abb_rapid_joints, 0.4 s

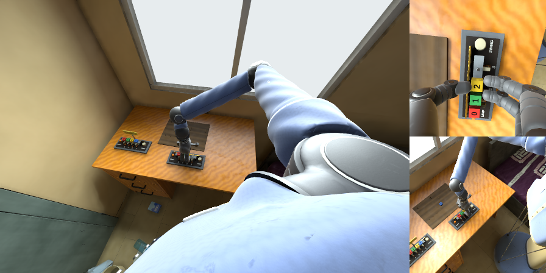R joints 75 39 -108 113 -71 -21 21, 587 -172 828, -1 -2 -100, -78 62 0, 21, tips 0 -24 159, 15 20 160, -15 20 160. Torso joints 859. Base. Head -30 53. Camera 122 -43 1667, 52 -30 -80, -50 -87 0
MoveAbsJ [75.4,38.5,-107.6,112.9,-70.6,-20.8,21.4], vmax, fine, tool0;
g_MoveTo 21.4;
Set_thumb [0.0,-23.5,158.5];
Set_index [15.2,20.2,160.1];
Set_middle [-15.2,20.5,159.7];
Set_torso [859.2];
Set_base [0.0,0.0,0.0];
Set_head [-29.8,52.7];

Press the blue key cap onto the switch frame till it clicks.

MoveAbsJ [75.5,38.7,-107.6,113.0,-70.8,-20.7,21.5], vmax, fine, tool0;
g_MoveTo 26.1;
Set_thumb [0.0,-24.9,157.8];
Set_index [15.2,23.4,160.2];
Set_middle [-15.2,23.5,160.3];
